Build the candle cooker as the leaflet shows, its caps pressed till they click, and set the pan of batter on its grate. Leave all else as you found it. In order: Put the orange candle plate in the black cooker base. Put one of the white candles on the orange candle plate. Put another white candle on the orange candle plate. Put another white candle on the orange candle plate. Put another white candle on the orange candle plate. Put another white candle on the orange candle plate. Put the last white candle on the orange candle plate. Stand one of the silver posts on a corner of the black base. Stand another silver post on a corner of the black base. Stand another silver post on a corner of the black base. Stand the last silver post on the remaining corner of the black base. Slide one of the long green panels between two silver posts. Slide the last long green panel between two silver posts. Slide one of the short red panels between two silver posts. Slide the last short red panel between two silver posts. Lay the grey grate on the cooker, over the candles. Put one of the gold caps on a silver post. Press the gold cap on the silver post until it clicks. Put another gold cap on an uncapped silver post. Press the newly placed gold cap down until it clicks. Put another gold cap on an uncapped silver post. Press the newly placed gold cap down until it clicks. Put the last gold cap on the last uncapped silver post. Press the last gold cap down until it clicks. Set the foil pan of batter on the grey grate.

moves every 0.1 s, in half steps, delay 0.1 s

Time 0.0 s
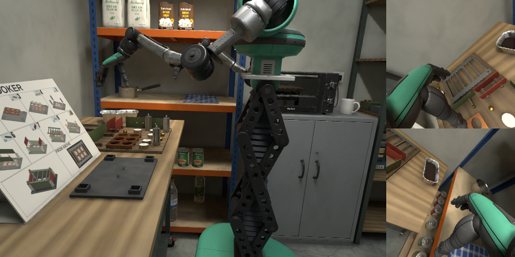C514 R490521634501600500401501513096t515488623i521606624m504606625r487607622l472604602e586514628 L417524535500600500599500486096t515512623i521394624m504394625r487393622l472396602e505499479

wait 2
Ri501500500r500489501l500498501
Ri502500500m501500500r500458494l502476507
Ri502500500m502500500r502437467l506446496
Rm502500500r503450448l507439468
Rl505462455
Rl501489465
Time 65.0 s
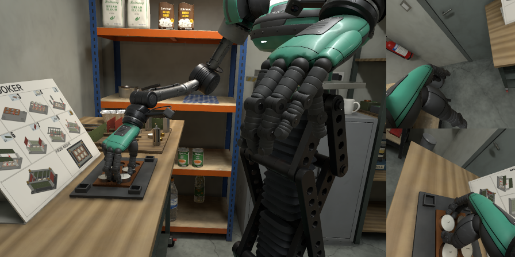C514 R458576417498600500454499411037t514520624i524572625m506571625r490543556l478542551e513514508 L531519326500600500588500548096t515512623i521394624m504394625r487393622l472396602e631498352

Rt501494500i500506500m500507500r500500503l500498504
Rt501496500i500505500r500499504l500499503
Rr500498507l501498506
Rr500499504l501499504
Rr500501503l500500503
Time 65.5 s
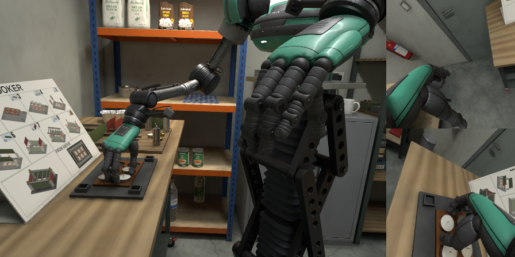C514 R458576417498600500454499411048t515515624i524578625m506578625r490541562l479539557e513514508 L531519326500600500588500548096t515512623i521394624m504394625r487393622l472396602e631498352

Rr500500502l500500502
Rr500500502
hold
Rr500499501l501500501
R500484502r500499501
R499464508500502500500
R495464536500510500500
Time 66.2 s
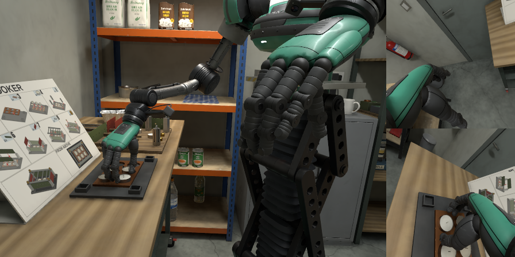C514 R458572417498600500453499412048t515515624i524578625m506578625r490540565l479539559e512513510 L531519326500600500588500548096t515512623i521394624m504394625r487393622l472396602e631498352

R493482572500520500500r500500501
R489494597500526500500
R488498607500528500500
R486500609500528500500
R486502607502528498500
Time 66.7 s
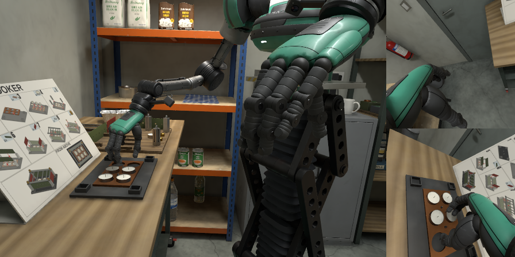C514 R454569442498600500435499424048t515515624i524578625m506578625r490540566l479539559e520510528 L531519326500600500588500548096t515512623i521394624m504394625r487393622l472396602e631498352

R486500607502530498500
R486500607500530500500
R486500607500528500500
R486500607502528500500e539478543
R486500607502530500500
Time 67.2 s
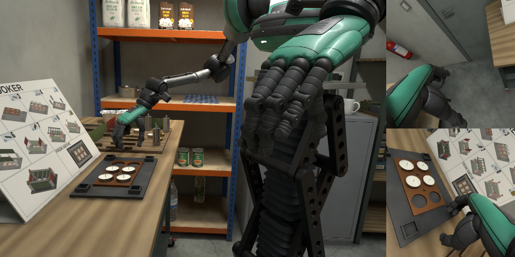C514 R450569471498600501417499444048t515515624i524578625m506578625r490540566l479539559e529503543 L531519326500600500588500548096t515512623i521394624m504394625r487393622l472396602e631498352

R488502607502530498500
R486500607502528498500
R486500607500528500500
R486500605500528500500
R486500605502530500500
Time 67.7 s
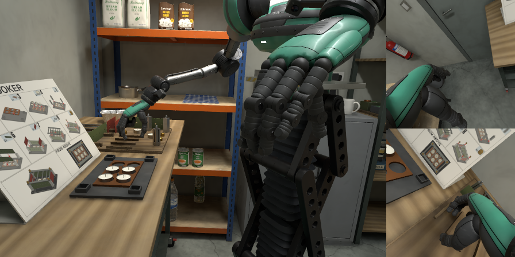C514 R447569499499600501405500469048t515515624i524578625m506578625r490540566l479539559e538497551 L531519326500600500588500548096t515512623i521394624m504394625r487393622l472396602e631498352

R486500607502530500500
R486500607500528500500
R486500607500528498500
R486500605502528498500
R487500601502528500500
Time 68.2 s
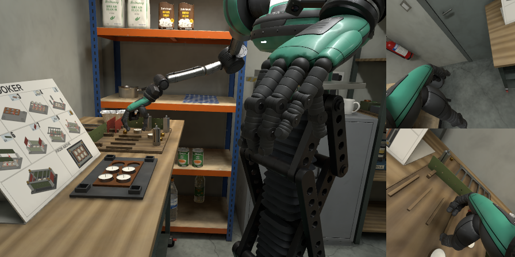C514 R443569528500600502400500495048t515515624i524578625m506578625r490540566l479539559e543494553 L531519326500600500588500548096t515512623i521394624m504394625r487393622l472396602e631498352

R487500597502528500500
R489500581500522500500
R492500561500516500500
R493500535502510500500
R496500514
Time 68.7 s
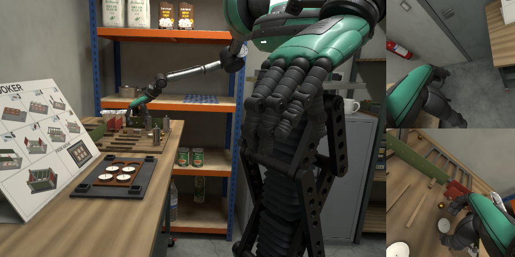C514 R440569548500600502401500513048t515515624i524578625m506578625r490540566l479539559e543494554 L531519326500600500588500548096t515512623i521394624m504394625r487393622l472396602e631498352

hold
R500498498
hold
R502510498
R502524498e496502497
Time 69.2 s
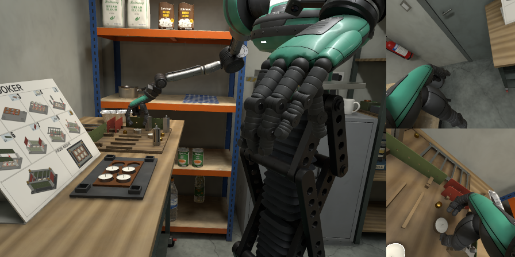C514 R440570548500600502401500513048t515515624i524578625m506578625r490540566l479539559e543494553 L531519326500600500588500548096t515512623i521394624m504394625r487393622l472396602e631498352

R502532498
R502530500
R500522500
R500508500
hold
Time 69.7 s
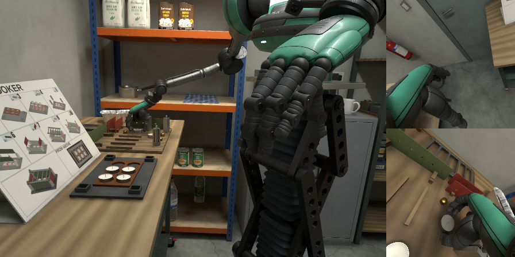C514 R440576548500600502401500513048t515515624i524578625m506578625r490540566l479539559e542496552 L531519326500600500588500548096t515512623i521394624m504394625r487393622l472396602e631498352

Rt500501500i500499500m500499500
Rt500505500i500495500m500495500
hold
Ri500495500m500495500
Rt500504500i500495500m500495500
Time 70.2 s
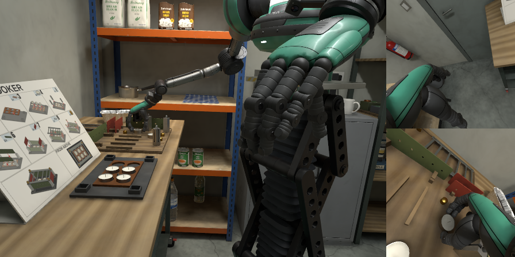C514 R440576548500600502401500513039t515519624i524573625m506573625r490540566l479539559e542496552 L531519326500600500588500548096t515512623i521394624m504394625r487393622l472396602e631498352

Ri500495500m500495500
Rt500503500i500495500m500495500
Rt500499500i500499500m500498500
Rt500504500i499499500r500500499
Rt501509499i499497499m500498499r500500497l500500498
Rt501513498i499495499m500496499
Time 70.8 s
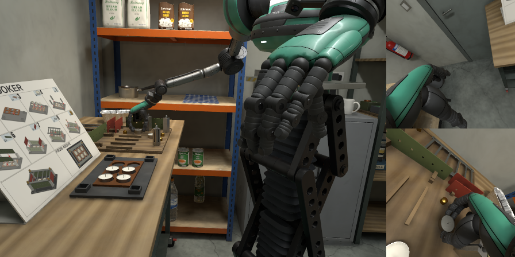C514 R440576548500600502401500513034t515521624i524569626m506569625r490540566l479539559e542496552 L531519326500600500588500548096t515512623i521394624m504394625r487393622l472396602e631498352

Rt501511498m500496498r500500497l501500497
Rt500512498i500493499m500494498r500500497
Rr500500497l501500498
Rr500500497l500500498
Rr500500497l500500498
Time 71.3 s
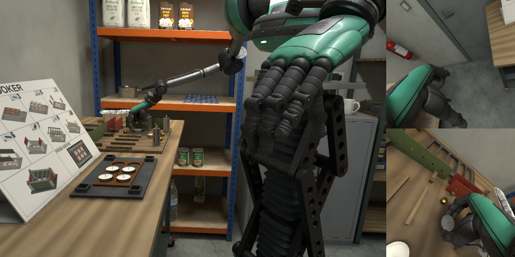C514 R440576548500600502401500513032t515522624i524569626m506569625r490540561l479539555e542496552 L531519326500600500588500548096t515512623i521394624m504394625r487393622l472396602e631498352

R501488494
R502470484r500501497l500501498
R507468459
R511478431
R516488409t502512497r499501499l500501499
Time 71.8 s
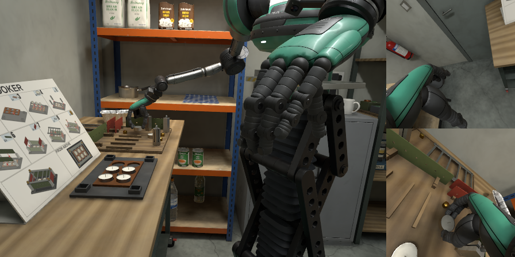C514 R442571539500600502401500513032t515522624i524568626m506569625r490541557l479540552e545497551 L531519326500600500588500548096t515512623i521394624m504394625r487393622l472396602e631498352

R517492399498500500500
R518494397
R516496397r500501499l500501499
R516498397
R518498397e495530463
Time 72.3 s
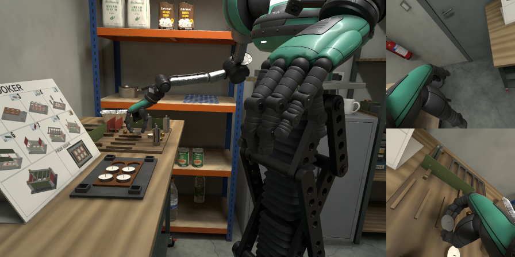C514 R447569511500600502401500513031t515522624i524569626m506569625r490542556l478542551e547506541 L531519326500600500588500548096t515512623i521394624m504394625r487393622l472396602e631498352

R518500397
R518500397
R518500397
R518498397
R518498397
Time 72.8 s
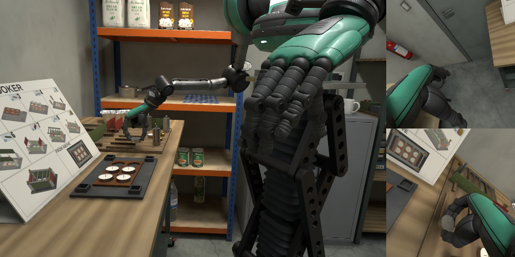C514 R452569484500600502401500513031t515522624i524569626m506569625r490542556l478542551e546515529 L531519326500600500588500548096t515512623i521394624m504394625r487393622l472396602e631498352

R518500397
R518500397498500498500e482524441
R518498397
R515498401
R514500407e481512443
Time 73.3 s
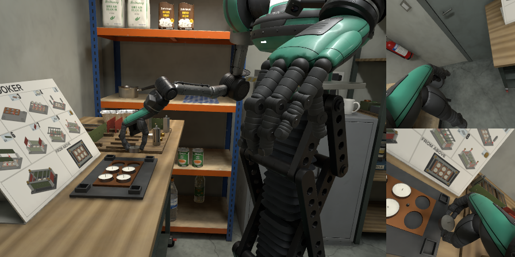C514 R456569456501600501401501513031t515522624i524569626m506569625r490542556l478542551e542521512 L531519326500600500588500548096t515512623i521394624m504394625r487393622l472396602e631498352

R512506427e472504470
R508512455e476500487
R505512480
R503506494
hold
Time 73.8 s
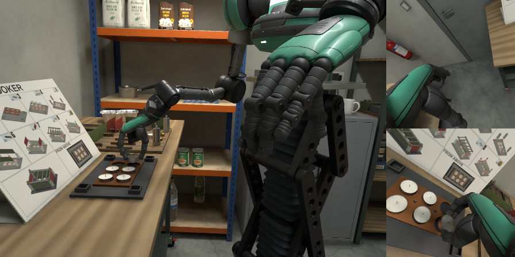C514 R459571445501600501401501513031t515522624i524569626m506569625r490542556l478542551e538522507 L531519326500600500588500548096t515512623i521394624m504394625r487393622l472396602e631498352

hold
hold
R498502500
R498506498502500500500
R501510496504500503500
R500512498
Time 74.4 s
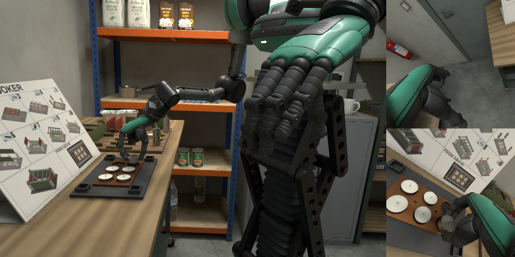C514 R458572444501600502401501513031t515522624i524569626m506569625r490542556l478542551e538522506 L531519326500600500588500548096t515512623i521394624m504394625r487393622l472396602e631498352

R500510500
R500510500
R500508500
R500504500
hold
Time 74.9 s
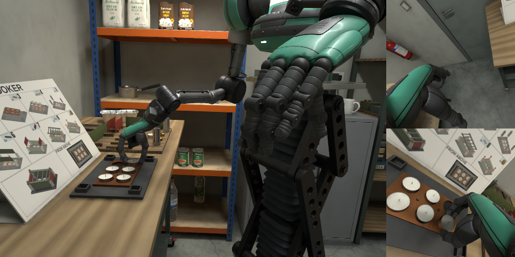C514 R458575444500600503401500513031t515522624i524569626m506569625r490542556l478542551e538522506 L531519326500600500588500548096t515512623i521394624m504394625r487393622l472396602e631498352

R500500500
hold
Rt501509499i499495499m500496499
Rt500503500i500498500m500499500
Rt500499500i500501500m500501500
Rt500499500i500501500m500501500
Rt500499500i500502500m500502500
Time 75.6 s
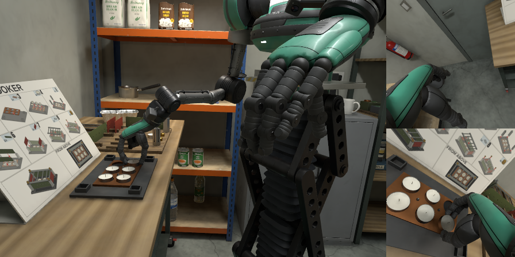C514 R458575444500600503401500513035t515520624i524570626m506570625r490542556l478542551e538522506 L531519326500600500588500548096t515512623i521394624m504394625r487393622l472396602e631498352

Rt500498500i500503500m500503500
Rt500495500i500507500m500506500r500499502l500499501
Rt500495500i500508500m500507500r500497503l500500503
Rt500497500i499505499r500499506l500499504
Rr500499504l501498506
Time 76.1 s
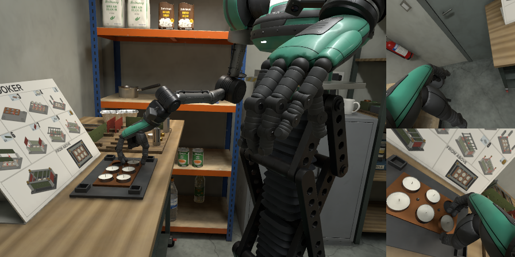C514 R458575444500600503401500513047t515516624i524578626m506578625r490540559l478542554e538522506 L531519326500600500588500548096t515512623i521394624m504394625r487393622l472396602e631498352

Rr500500503
Rr500500502l500500502
Rr500500502l500500502
Rr500500502
Rr500500502
Rr500500502l501499501
hold
R500496500
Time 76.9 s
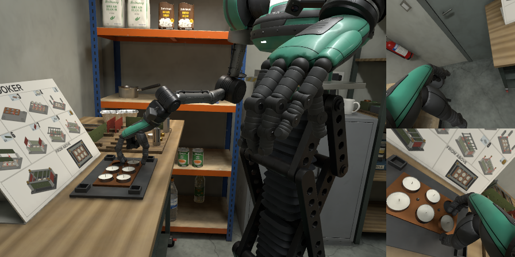C514 R458575444500600503401500513048t515515624i523578625m506578625r490540565l479539560e538522506 L531519326500600500588500548096t515512623i521394624m504394625r487393622l472396602e631498352

R502474502
R501450506
R501430522500502500500
R502420543500504498500
R501428571500508498500
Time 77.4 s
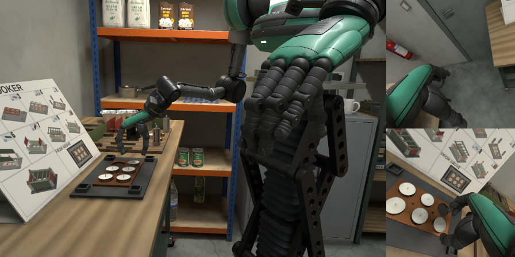C514 R458563447500600502401499514048t515515624i523578625m506578625r490540566l479539560e538522509 L531519326500600500588500548096t515512623i521394624m504394625r487393622l472396602e631498352

R502444591500512500500e515486556
R502464605500512500500
R502478609500512500500
R501490611500514498500
R501496611500514498500
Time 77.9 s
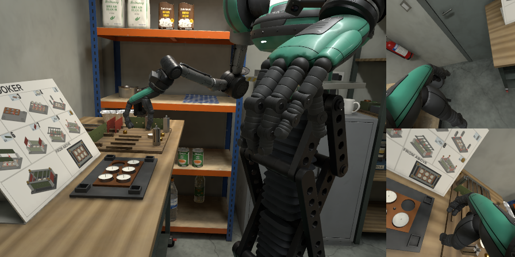C514 R459552473500600502403500524048t515515624i523578625m506578625r490540566l479539560e546517525 L531519326500600500588500548096t515512623i521394624m504394625r487393622l472396602e631498352

R501498611502514500500e539472554
R501500613502514500500
R501504613500514500500
R501510611500512500500
R502518609502512500500
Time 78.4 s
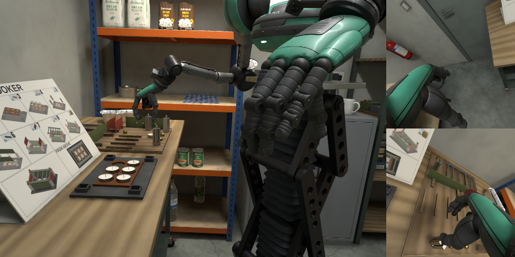C514 R459552504501600501407501536048t515515624i523578625m506578625r490540566l479539560e557509536 L531519326500600500588500548096t515512623i521394624m504394625r487393622l472396602e631498352

R502530605502512500500e531478522
R502548591500512500500e522484513
R501560571500510500500e516494504
R500560542e507502495
R499552520e501506492
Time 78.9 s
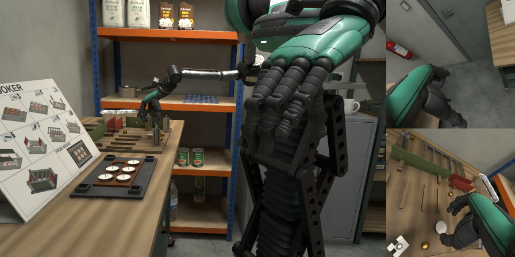C514 R459564527502600501411501545048t515515624i523578625m506578625r490540566l479539560e562506539 L531519326500600500588500548096t515512623i521394624m504394625r487393622l472396602e631498352

R499528506502502500500e501504494
R502508500
hold
hold
R502516498498500502500
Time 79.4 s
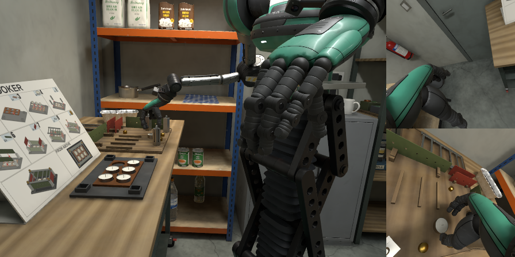C514 R459569529501600502411500546048t515515624i523578625m506578625r490540566l479539560e562507538 L531519326500600500588500548096t515512623i521394624m504394625r487393622l472396602e631498352

R504530499
R502534498
R500528500
R500516500
hold
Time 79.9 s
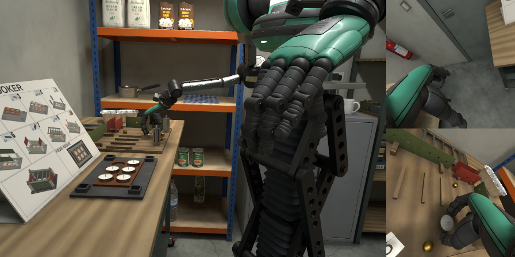C514 R460576529501600501411500546048t515515624i523578625m506578625r490540566l479539560e562508536 L531519326500600500588500548096t515512623i521394624m504394625r487393622l472396602e631498352

R500500500
Rt500503500i500498500m500497500
Rt500505500i500495500m500495500
Rt500505500m500495500
Rt500505500i500496500m500495500
Rt500504500i500496500m500495500
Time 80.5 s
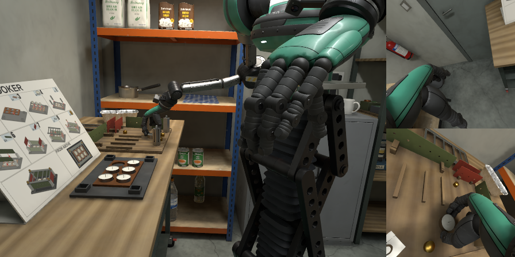C514 R460576529501600501411500546038t515520624i523573625m506573625r490540566l479539560e562509536 L531519326500600500588500548096t515512623i521394624m504394625r487393622l472396602e631498352

Rt500504500i500496500m500495500
Rt500499500i500496500m500499500
Rt500501499i500501500m500499499
Rt500506499i500499500m500497499l500500499
Rt501511498i500498499m500495498r500500498l500500498
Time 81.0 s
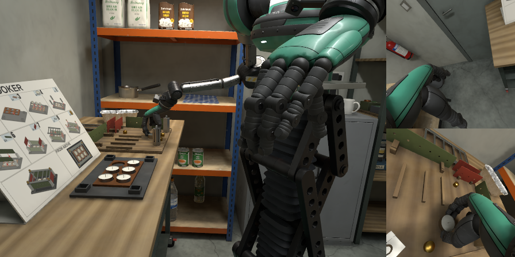C514 R460576529501600501411500546034t515521624i524571625m506570625r490540566l479539560e562509536 L531519326500600500588500548096t515512623i521394624m504394625r487393622l472396602e631498352

Rt501513498i500495499m500494498r500500497l501500497
Rr500500497
Ri499495499m500494498r500500497l501501497
Rt500510498r500500497
Rr500500497l500500498
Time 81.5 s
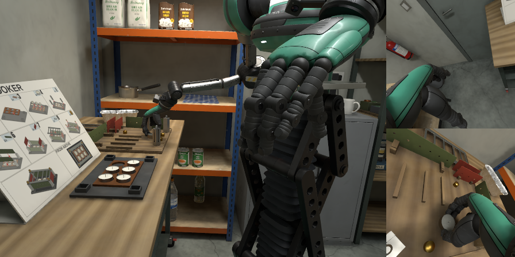C514 R460576529501600501411500546032t515523624i524570625m506570625r490540561l479540555e562509536 L531519326500600500588500548096t515512623i521394624m504394625r487393622l472396602e631498352

R500496500r500500497l500500498
R500478500
R501456496500498500500r500501498l500501498
R498434484500492500500
R496422469500486500500e495482526
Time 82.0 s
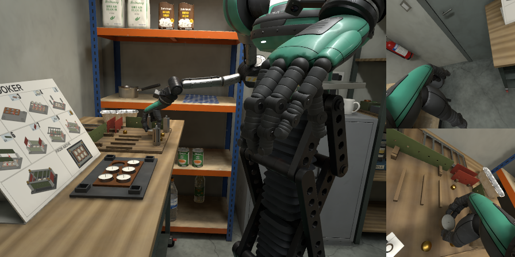C514 R459568527500600501410500544032t515523624i524570625m506570625r490541558l479540553e563507538 L531519326500600500588500548096t515512623i521394624m504394625r487393622l472396602e631498352

R493428447500478500500r499501499l500501499e484482528
R489442428500470500500
R487460418500464498500
R485472413500464498500r500501499l500501499
R485482413500464500500
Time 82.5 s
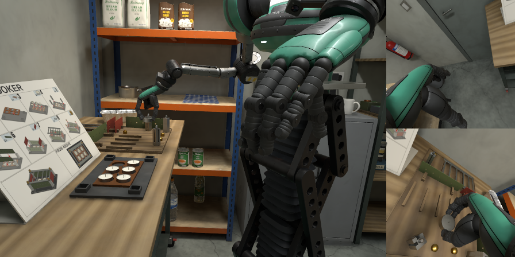C514 R457554508501600502402500518032t515523624i524570625m506570625r490542557l478542552e556504543 L531519326500600500588500548096t515512623i521394624m504394625r487393622l472396602e631498352

R485490413498464500500
R485496413498462500500
R485498413500462500500
R487500414500464500500
R487500414498464500500
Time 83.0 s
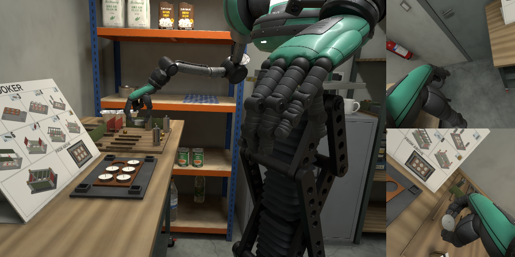C514 R453553485500600502401501484032t515523624i524570625m506570625r490542556l478542551e542505543 L531519326500600500588500548096t515512623i521394624m504394625r487393622l472396602e631498352

R485500413498464500500
R485502413498464500500
R486508411498464502500
R486514411498464502500
R485524413498464500500
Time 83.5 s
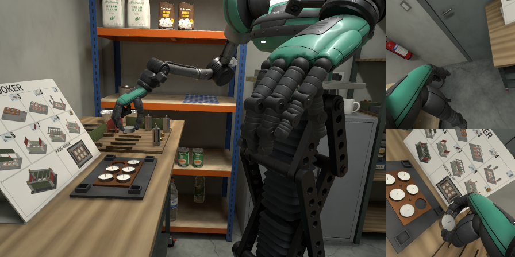C514 R449555461500600502412501452032t515523624i524570625m506570625r490542556l478542551e527508536 L531519326500600500588500548096t515512623i521394624m504394625r487393622l472396602e631498352

R485536415498464500500
R487554428498470500500
R489566446498478500500
R494562469498488500500
R500550488
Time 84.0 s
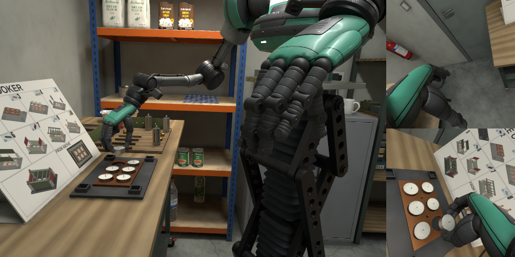C514 R446569445500600502426501433032t515523624i524570625m506570625r490542556l478542551e518511524 L531519326500600500588500548096t515512623i521394624m504394625r487393622l472396602e631498352

R502528498
R500510500500500502500
hold
R500500500
hold
R500504500
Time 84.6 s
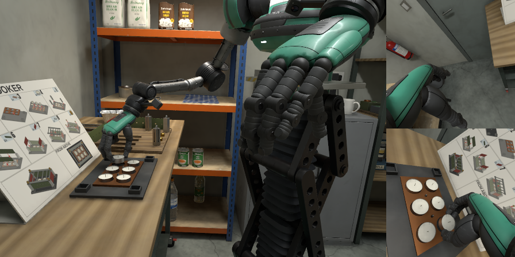C514 R447572445500600501426501432032t515523624i524570625m506570625r490542556l478542551e519512523 L531519326500600500588500548096t515512623i521394624m504394625r487393622l472396602e631498352

R500508502
R500510502
R500512500
R500510500
R500506500
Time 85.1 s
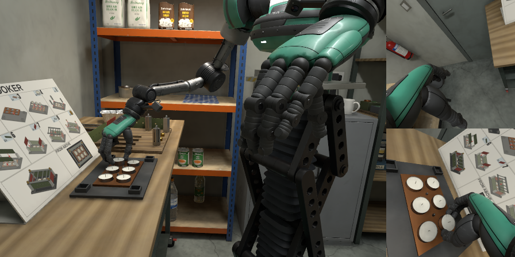C514 R447575445500600501426501432032t515523624i524570625m506570625r490542556l478542551e519512523 L531519326500600500588500548096t515512623i521394624m504394625r487393622l472396602e631498352

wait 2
R500500500
hold
Rt501508498i500496499m500496499r500501500
Rt500503500i500499500m500498500
Rt500499500i500501500m500501500r500499500
Rt500499500i500502500m500501500r500499500
